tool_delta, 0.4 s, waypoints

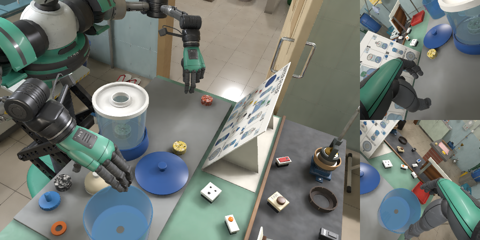R -125 531 398, 3 100 0, 98 -3 -17, 96, tips 15 -12 123, 21 106 124, 4 106 125, -13 107 122, -28 104 102. L 81 637 903, 1 100 0, -17 0 98, 56, tips 15 -12 125, 24 -82 125, 6 -82 125, -10 -40 66, -22 -39 60. Base. Camera 800, 6 67 74, 100 -9 0

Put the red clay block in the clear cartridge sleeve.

R500500500500500500500t500500500i500500500r500500500l500500500 L382571597499500500501t500500500i500500500m500500500r500500499l501500500 B500500500
